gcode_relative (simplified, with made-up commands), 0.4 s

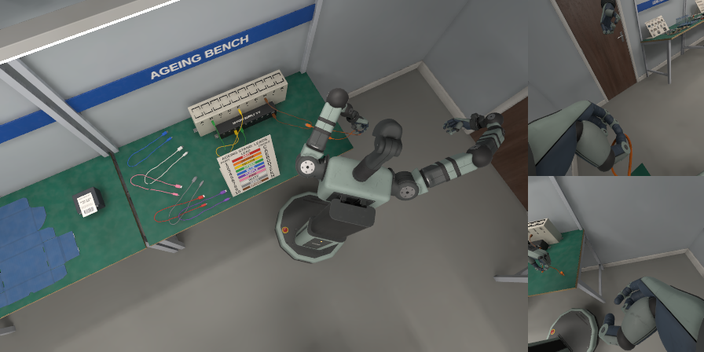R 447 -432 1146, -53 60 -60, 82 18 -54, 10, tips 14 23 91, 14 55 91, 6 37 62, -8 34 56. L 416 -63 1008, -38 -25 -89, -55 83 1, 0, tips 16 -30 91, 17 -41 92, 6 -38 53, -8 -36 47. Base. Camera -414 322 2523, 30 4 -95, 22 -97 2

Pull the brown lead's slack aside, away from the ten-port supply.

T1 G91 G1 X0.0 Y0.0 Z0.0 A0.0 B0.0 C0.0 S10.0
T2 G91 G1 X-1.0 Y-9.3 Z4.3 A0.0 B0.0 C0.0 S0.4
